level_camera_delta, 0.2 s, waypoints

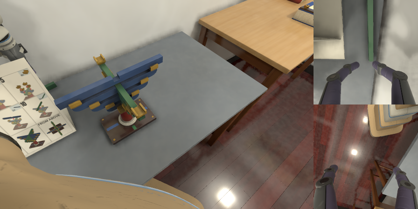R 458 287 76, 0 100 0, -82 0 57, 126, tips 0 -74 146, 0 74 147. L -509 442 465, -5 100 8, -65 -10 75, 29, tips 0 23 146, 0 -23 146. Base. Head 23 54. Camera 561, 0 82 58, 100 0 0

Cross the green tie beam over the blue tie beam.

R500500500i500500500 L453527474499499502501t500500500i500500500 B500500500
